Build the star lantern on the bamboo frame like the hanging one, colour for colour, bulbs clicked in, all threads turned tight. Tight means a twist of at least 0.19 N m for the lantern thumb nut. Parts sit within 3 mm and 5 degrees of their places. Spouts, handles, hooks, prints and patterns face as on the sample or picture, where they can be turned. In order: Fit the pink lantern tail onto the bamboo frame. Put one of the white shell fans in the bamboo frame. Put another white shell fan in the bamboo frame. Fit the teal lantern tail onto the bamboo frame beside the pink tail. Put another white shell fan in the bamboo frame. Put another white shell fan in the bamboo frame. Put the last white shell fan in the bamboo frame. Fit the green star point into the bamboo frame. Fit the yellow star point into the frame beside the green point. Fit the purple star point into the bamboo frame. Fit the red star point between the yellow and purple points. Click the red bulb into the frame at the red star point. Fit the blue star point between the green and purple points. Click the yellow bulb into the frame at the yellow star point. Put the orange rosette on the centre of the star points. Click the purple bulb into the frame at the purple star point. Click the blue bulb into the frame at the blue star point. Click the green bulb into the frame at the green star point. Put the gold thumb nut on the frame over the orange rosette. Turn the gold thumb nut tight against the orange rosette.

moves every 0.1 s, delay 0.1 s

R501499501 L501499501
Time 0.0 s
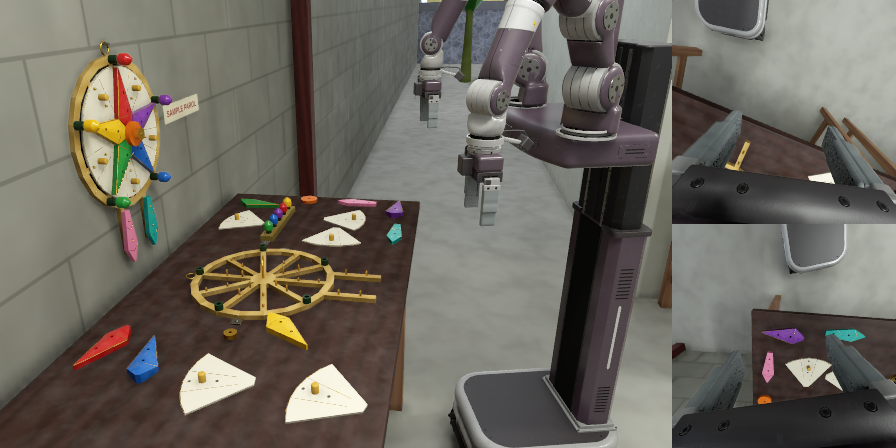C523 R569588668500600500507500400094e608474660 L571603508501600500507500400094e603489531

R501502500 L501501501
R501508500e500508500 L501507500e500508500
R501515501e502516500 L501515500e501517500
R501521501e501522500 L501522500e500522500
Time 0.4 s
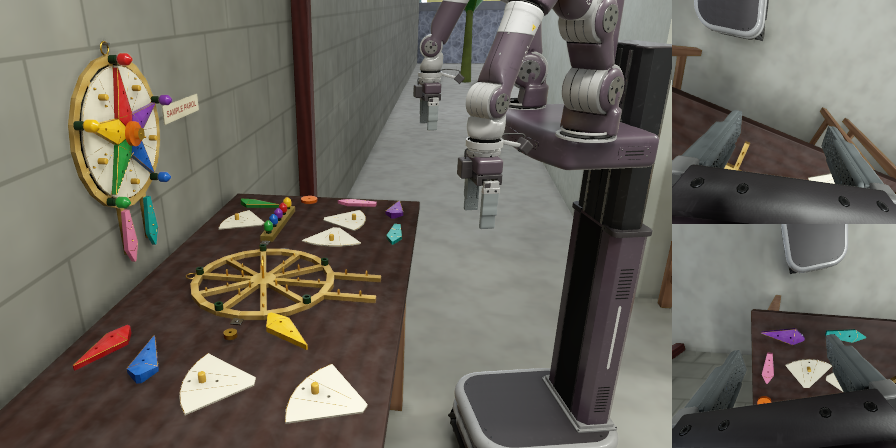C523 R569590668500600500507500400094e607476660 L571604508501600500507500400094e603490531

R501526500e496523501 L501525501e498524498
R501525500e496523501 L502525501e498523499
R501520500e500521500 L501520500e500521500
R502519501e501520500 L501519500e501520500
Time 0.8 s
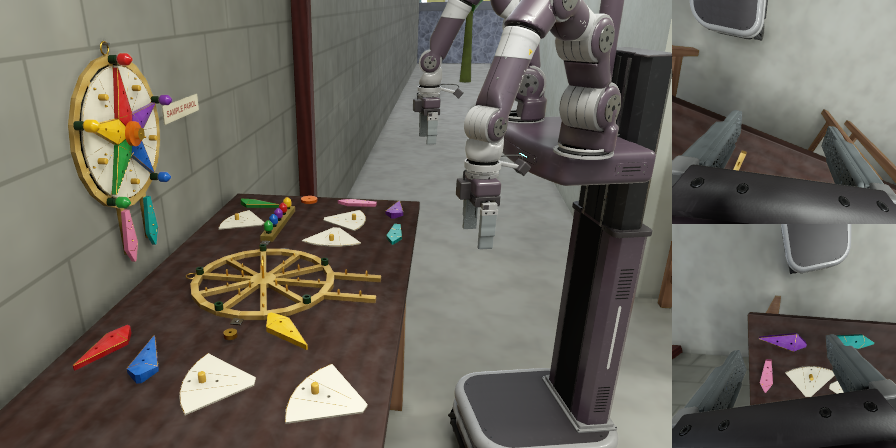C523 R569602668500600500507500400094e606486660 L571616508501600500507500400094e603500531

R502519501e501520500 L501518501e501520500
R501519501e501520500 L501519501e500520500
R501518500e502520500 L501518500e501520501
R501513500e505518499 L501513500e503517502
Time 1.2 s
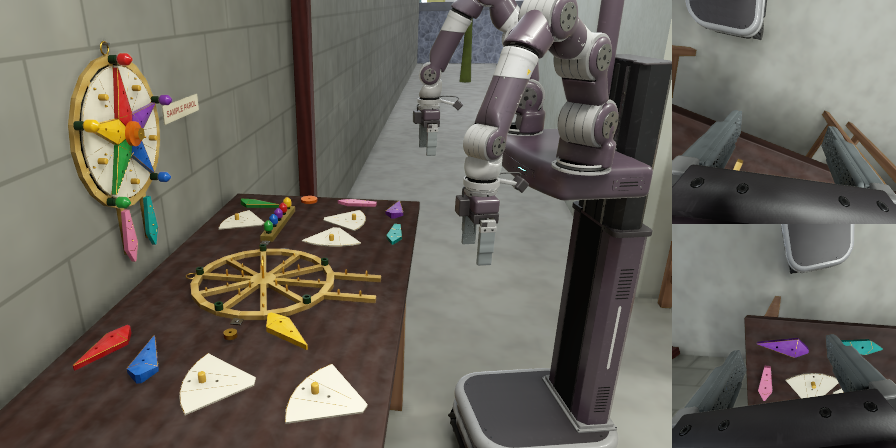C523 R569611668500600500507500400094e607495660 L571625508501600500507500400094e603509531

R501506500e504510499
L501500501
hold
hold
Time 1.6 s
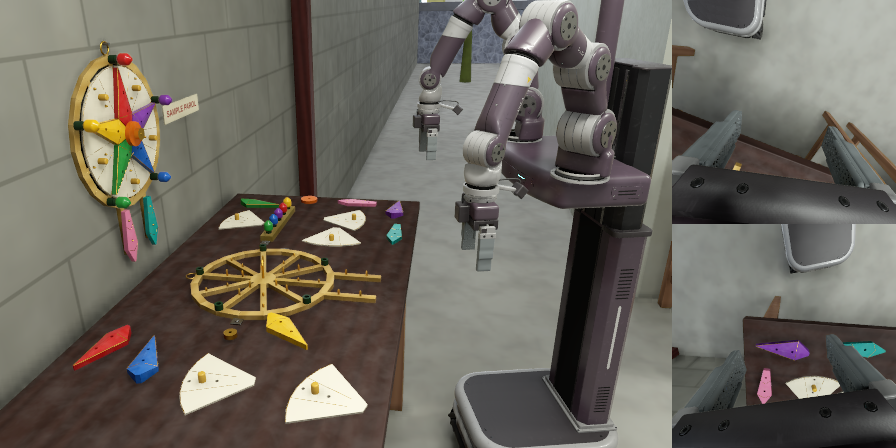C523 R569613668500600500507500400094e608499660 L571627508501600500507500400094e604513532

hold
R493504504500501500461
R484509507500503500500
R471515511500505500500
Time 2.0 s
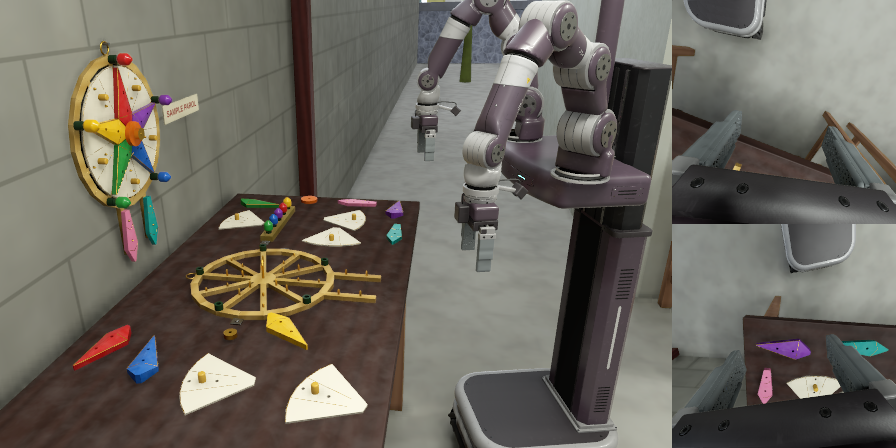C523 R567614669501600500506500400094e606500660 L571627508501600500507500400094e603514531

R461520515500507501500
R456523517500508501500
R455524517500508501500
R454524517500508501500
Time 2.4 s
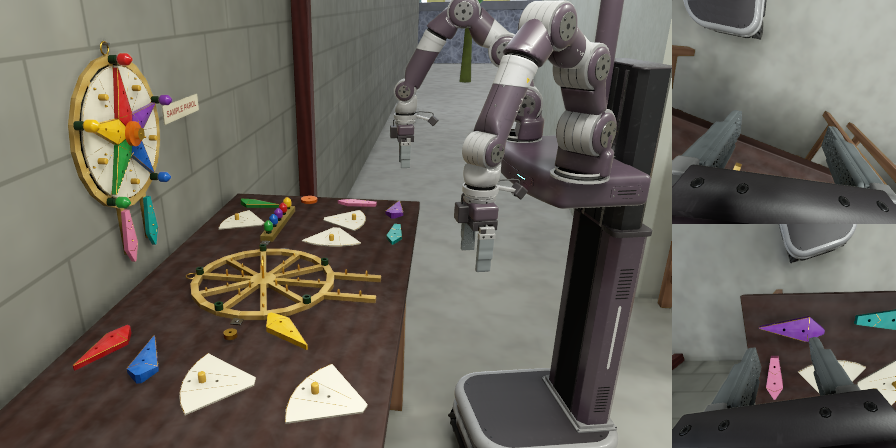C523 R550623675501600500496500400055e591509665 L571627508501600500507500400094e603514531

R454524517500508502500
R453524518500508502500
R454524517501508501500
R459527515501507501500
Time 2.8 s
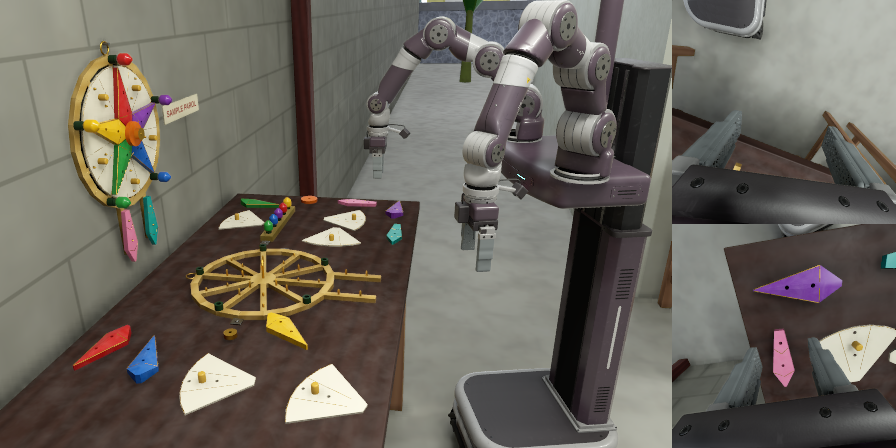C523 R530634683501600499484499401055e576524670 L571627508501600500507500400094e604513532

R466530513500506502500
R480527508500504502500
R492521503
R499511501
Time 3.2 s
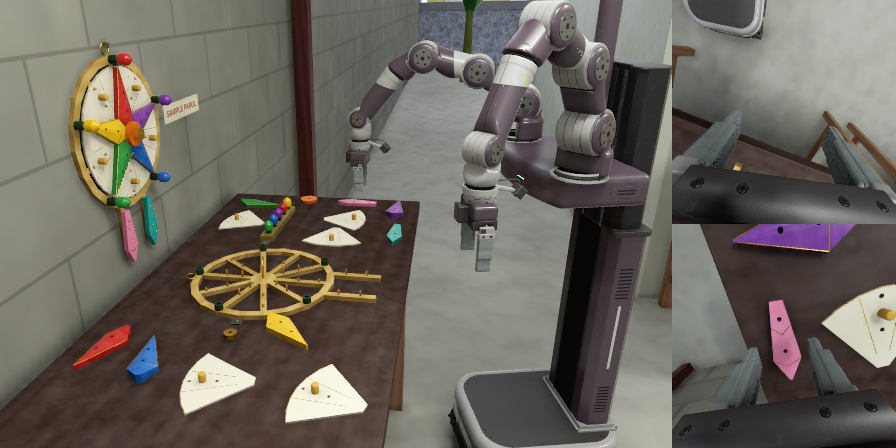C523 R518646688501600499476500403055e567540674 L571627508501600500507500400094e604513532

hold
hold
hold
hold
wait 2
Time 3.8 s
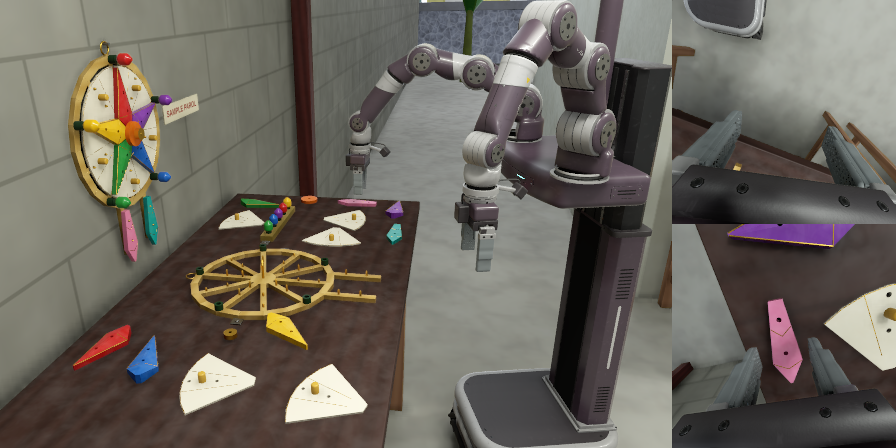C523 R518648688500600500476500403055e566542674 L571627508501600500507500400094e604513531

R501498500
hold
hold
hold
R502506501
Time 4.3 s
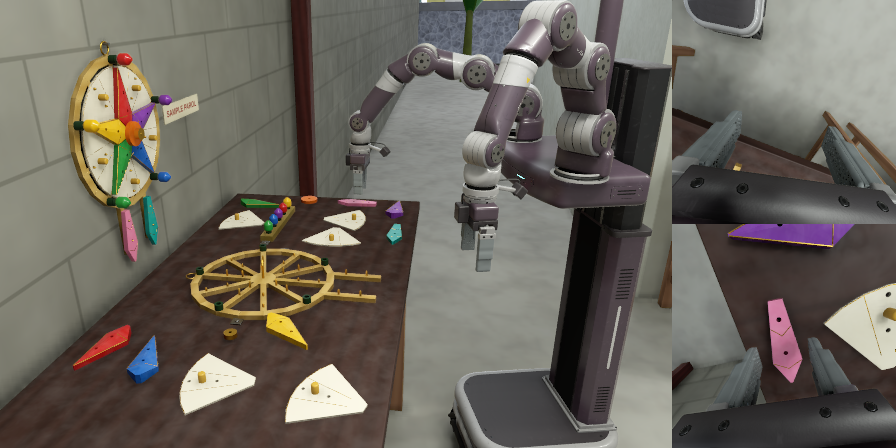C523 R518648688500600500476500403055e566542674 L571627508501600500507500400094e604513532

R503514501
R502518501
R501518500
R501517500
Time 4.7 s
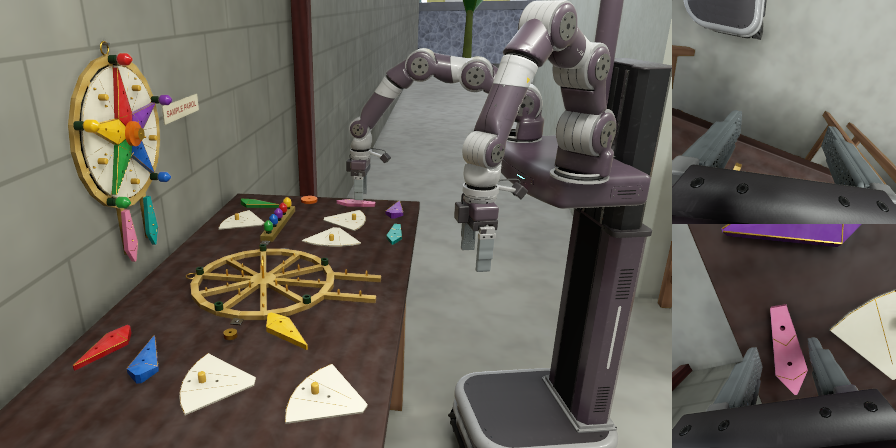C523 R518654688500600500476500403055e565546675 L571627508501600500507500400094e604513531

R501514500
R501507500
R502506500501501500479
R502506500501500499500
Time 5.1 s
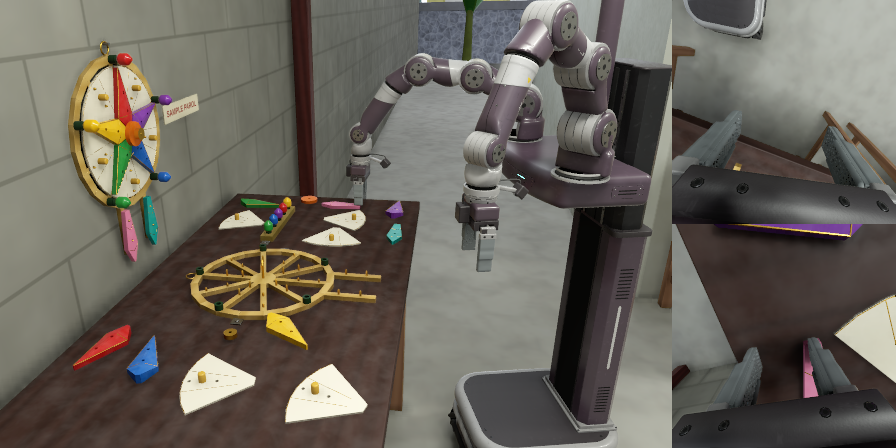C523 R518657688499600499476499403052e563550675 L571627508501600500507500400094e604513531

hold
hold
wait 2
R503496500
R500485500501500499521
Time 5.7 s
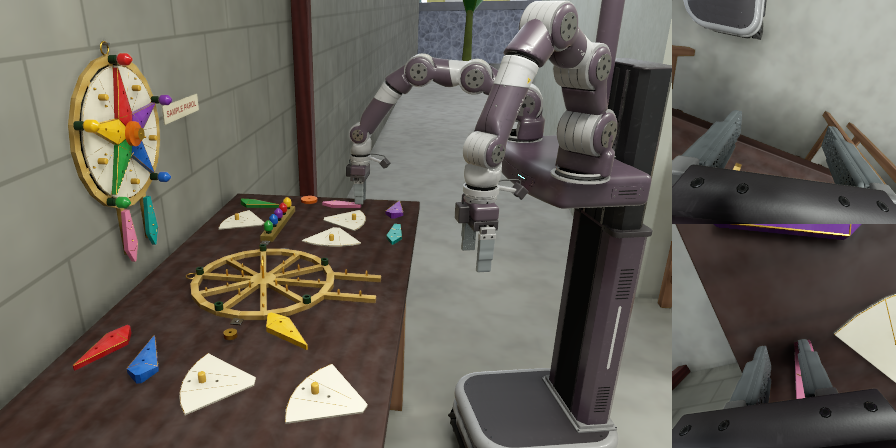C523 R518657688499600499476499403034e563550675 L571628508501600500507500400094e603514531

R485476497
R474474494
R472480493
R476488493
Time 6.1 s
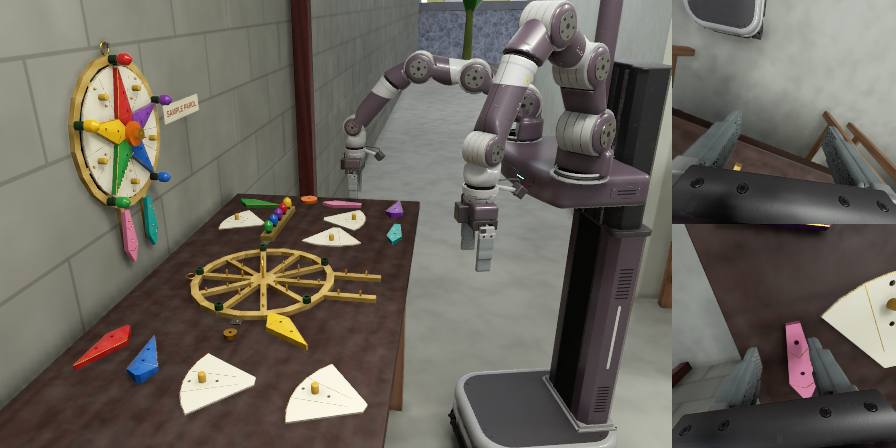C523 R512649687500600500476500403055e563548673 L571627508501600500507500400094e604513532

R486495496499499501500
hold
R501499501
hold
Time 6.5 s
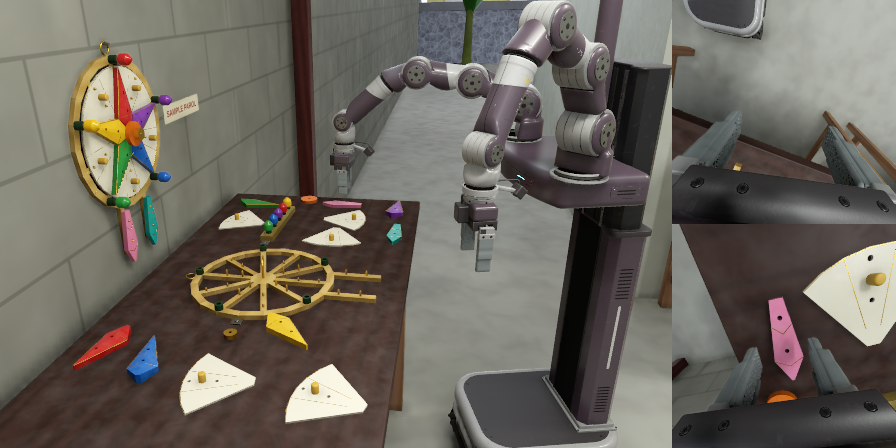C523 R505647686500600500477500403055e561551672 L571628508501600500507500400094e604513532

R501500500
R501508500501500500500
R502516500501499500500
R502520499
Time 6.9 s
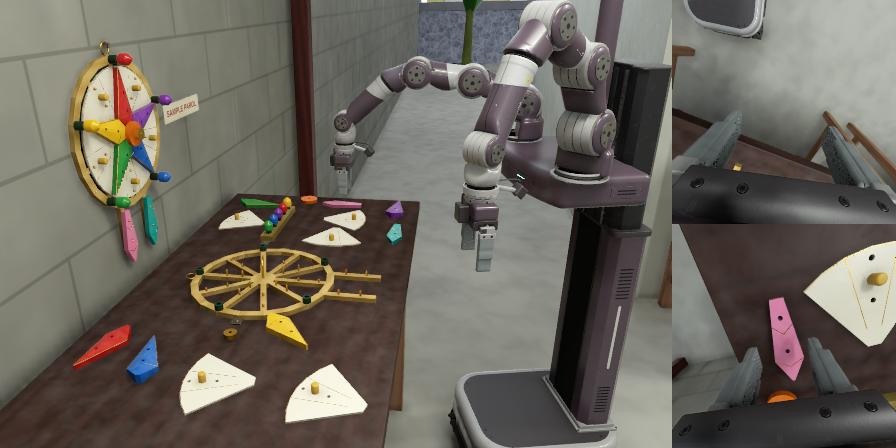C523 R505648686500600500477500403055e561552672 L571627508501600500507500400094e604513532

R502520500500499500500
R501519500
R501515500
R501508500
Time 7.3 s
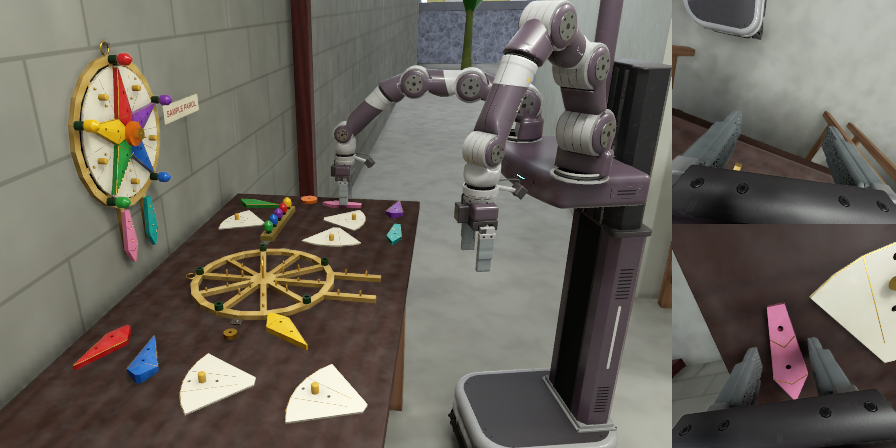C523 R505657686500600500478500402055e560559672 L571627508501600500507500400094e604513532

R501502500
hold
R501499500500500500479
hold
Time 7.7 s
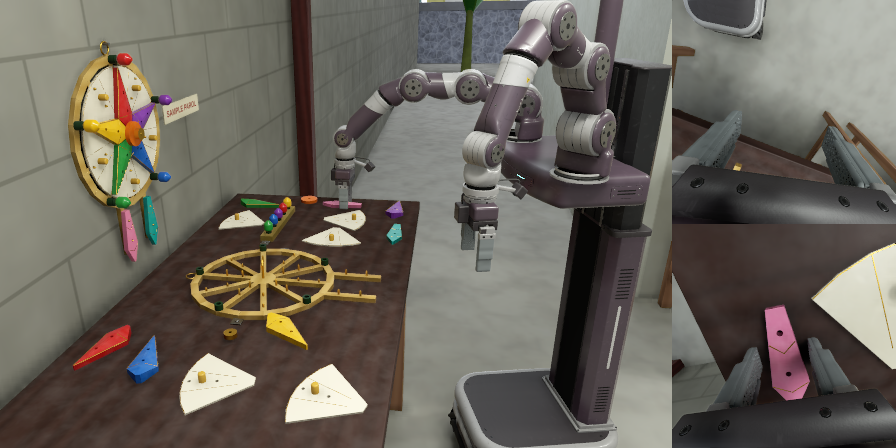C523 R505659685500600500478500402055e559561672 L571627508501600500507500400094e604513532

hold
hold
hold
R501499500500500501496
hold
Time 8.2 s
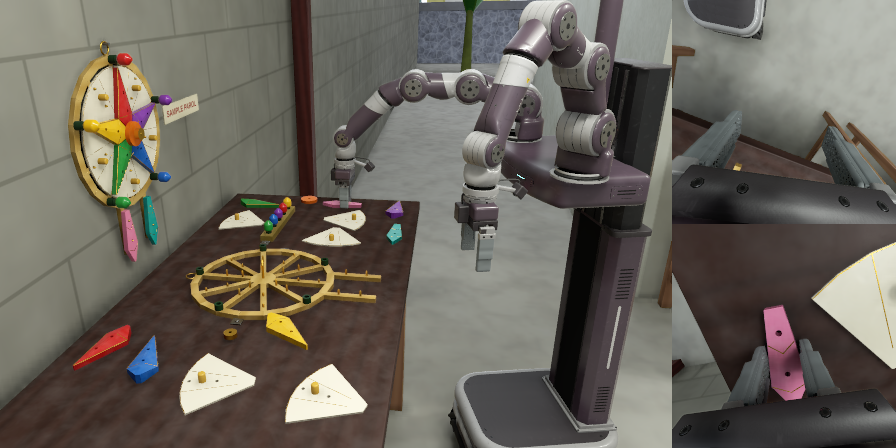C523 R505659686500600500478500402036e559561672 L571627508501600500507500400094e604513532

R501499500500500500500
hold
hold
R501489500
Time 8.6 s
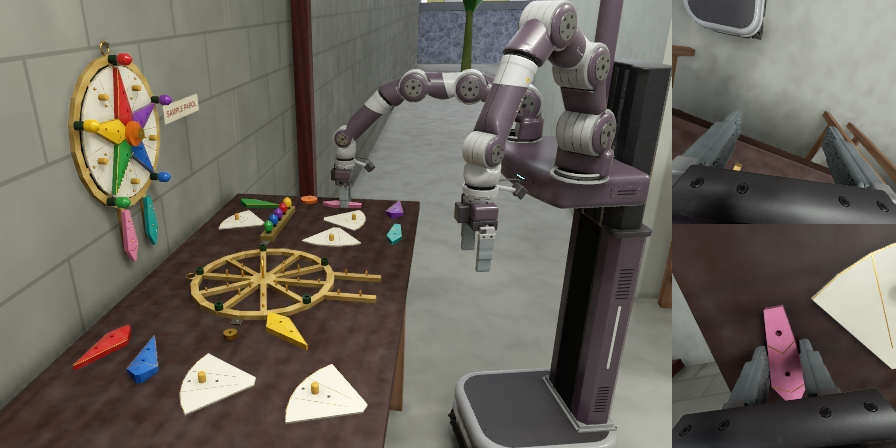C523 R505659685500600500478500402036e559561672 L571627508501600500507500400094e604513532

R501477500
R501464500
R501456500
R501461500
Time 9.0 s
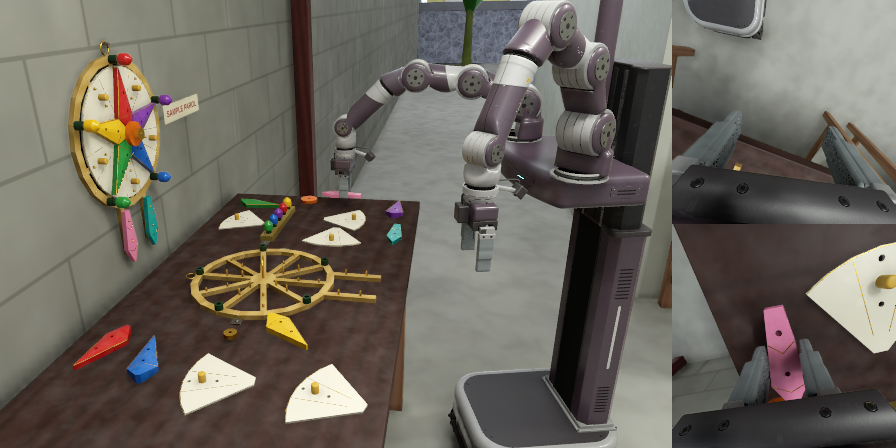C523 R505648685499600501478500402036e561553672 L571627508501600500507500400094e604513532

R501472500
R501485500
hold
hold
